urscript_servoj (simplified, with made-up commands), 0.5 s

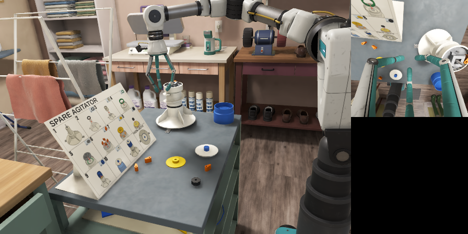R joints 115 35 -113 69 -69 87 -32, 650 -187 227, -3 2 -100, -48 -88 -1, 34, tips 0 -23 200, 20 12 200, -21 12 199. Torso joints 283. Base. Camera 214 843 586, 32 -86 -41, -95 -32 -7
servoj([2.0132, 0.6104, -1.9671, 1.2040, -1.2085, 1.5131, -0.5522])
rq_move(205)
set_thumb([0.000, -0.023, 0.200])
set_index([0.020, 0.012, 0.200])
set_middle([-0.021, 0.012, 0.199])
set_torso([0.283])
set_base([0.000, 0.000, 0.0000])

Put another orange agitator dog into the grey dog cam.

servoj([1.8737, 0.3906, -1.9315, 1.1348, -1.2111, 1.4192, -0.6261])
rq_move(207)
set_middle([-0.020, 0.011, 0.199])
set_base([0.000, 0.000, 0.0002])
